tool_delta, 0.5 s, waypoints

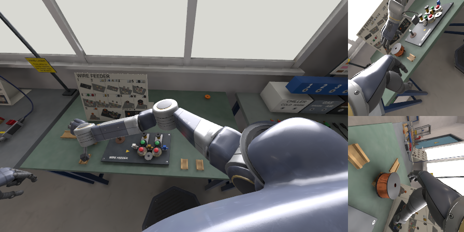R -447 532 333, -9 77 64, -99 -12 1, 96, tips 15 -21 118, 21 115 118, 4 116 120, -12 117 116, -27 110 98. L -552 504 64, 1 100 1, -43 1 -90, 17, tips 15 -24 125, 16 -69 126, 7 -43 74, -10 -41 66, -22 -39 59. Base. Head -26 52. Camera 635, 0 78 62, 100 0 0

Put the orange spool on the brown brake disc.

R502527509492480475500t500499500i500501500m500500500r500501499l499503498 L500500500500500500499t500500500i500500500m500500500r500500500l500500500 B500500500 E500500
